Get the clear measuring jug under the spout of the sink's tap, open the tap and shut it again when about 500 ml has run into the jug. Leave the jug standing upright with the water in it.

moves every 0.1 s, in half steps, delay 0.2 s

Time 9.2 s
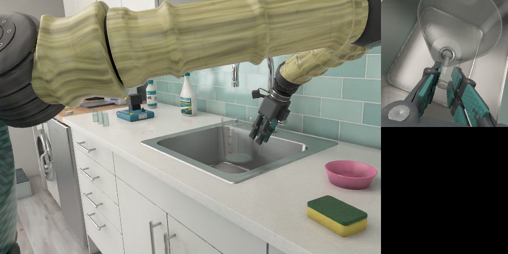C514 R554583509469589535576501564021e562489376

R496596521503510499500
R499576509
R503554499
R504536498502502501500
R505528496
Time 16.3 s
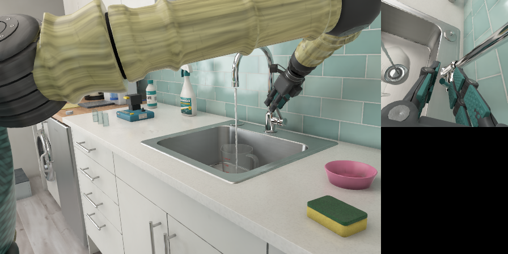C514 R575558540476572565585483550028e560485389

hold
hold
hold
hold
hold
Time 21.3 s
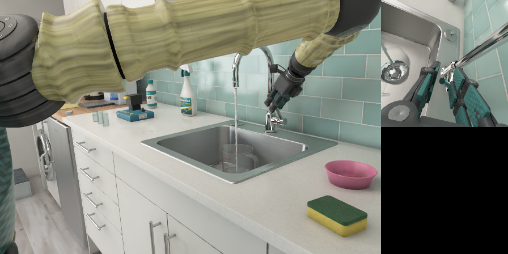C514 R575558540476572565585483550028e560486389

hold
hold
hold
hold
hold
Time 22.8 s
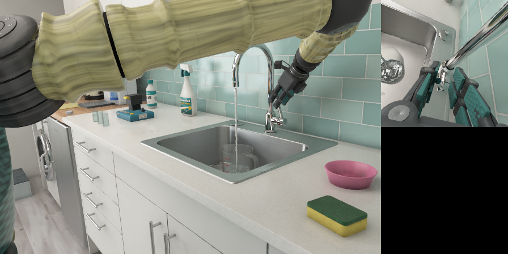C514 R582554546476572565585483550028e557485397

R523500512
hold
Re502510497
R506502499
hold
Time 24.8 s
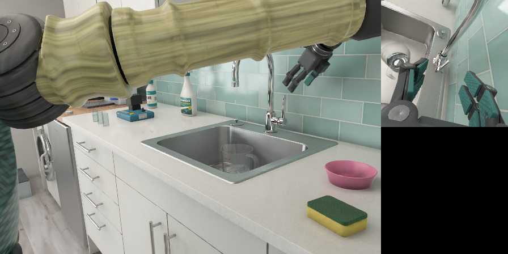C514 R592537528476572566585483550070e562487377

hold
hold
R490498501
R488496500
R487496501
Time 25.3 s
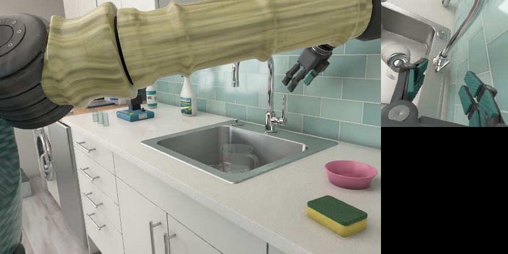C514 R591537528476572566585483550070e561486376

hold
R493500500
hold
hold
hold
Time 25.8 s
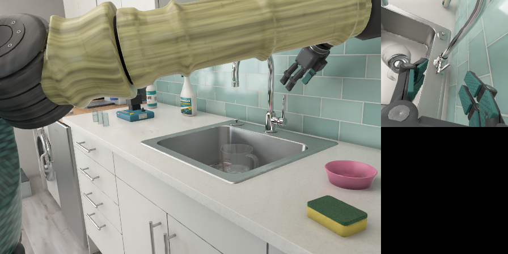C514 R590536528476572566585483550070e561486376

hold
hold
hold
hold
hold
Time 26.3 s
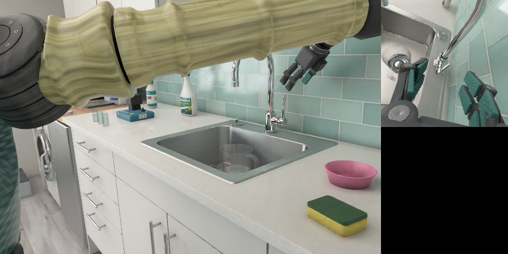C514 R590536528476572565585483550070e561486376

hold
hold
hold
hold
hold
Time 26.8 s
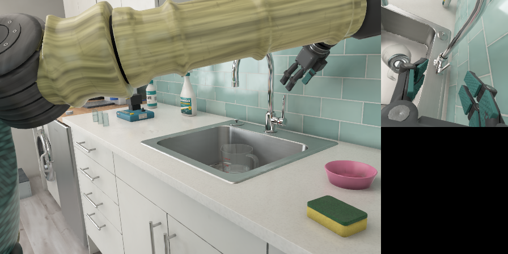C514 R590536528476572565585483550070e561486377

hold
hold
hold
hold
hold
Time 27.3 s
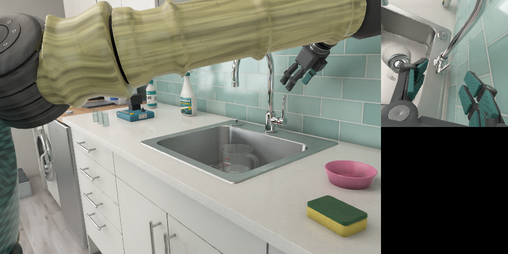C514 R590536528476572565585483550070e561486377

done
